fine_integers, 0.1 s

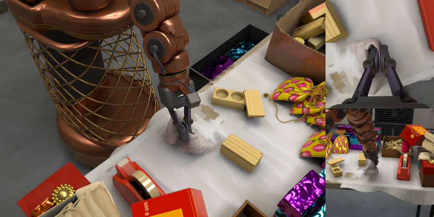R 655 -270 823, 43 -22 -87, -46 -89 0, 2. Camera 864 -621 1413, -39 50 -77, 79 62 0
65498,-27021,82283,28484,-6966,7407,242

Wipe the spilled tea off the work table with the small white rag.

67388,-27949,82874,27544,-8817,7460,0
